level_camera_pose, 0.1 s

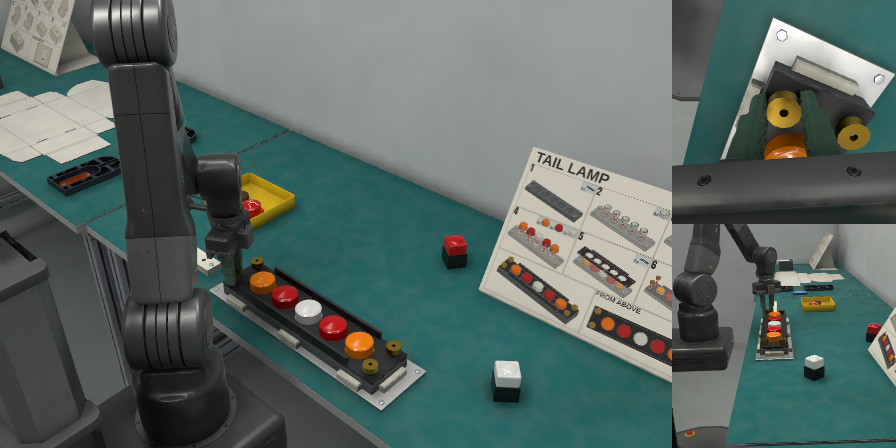R -218 845 1095, 0 100 0, 27 0 96, 25. Base. Camera 902, -1 55 83, 100 2 0
R445711524500600500527500596025 B500500500

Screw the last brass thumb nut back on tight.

R445711524500600500569500573000
